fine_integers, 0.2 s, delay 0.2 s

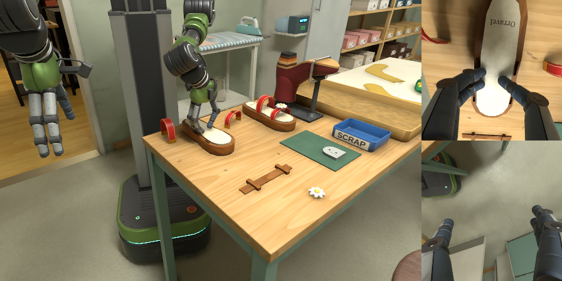R 662 -164 212, 0 0 -100, 100 0 0, 126, tips 0 -75 146, 12 74 147, -12 74 147. L 407 167 54, 0 0 -100, -42 91 0, 20, tips 0 19 145, 12 -18 147, -12 -18 147. Base. Camera 1189 25 455, -85 17 -50, 21 98 -1
66207,-16402,21218,-22200,-22201,39,12610,0,-7485,14559,1152,7362,14675,-1151,7362,14675,40659,16728,5407,-6791,30672,24,1987,0,1899,14527,1151,-1762,14683,-1152,-1835,14696,0,0,0

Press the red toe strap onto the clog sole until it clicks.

66199,-16402,21217,-22207,-22208,32,12610,0,-7483,14560,1152,7360,14675,-1151,7360,14675,40687,16669,6208,-6799,30672,27,2019,0,1927,14535,1151,-1799,14694,-1152,-1839,14703,-5,0,-1
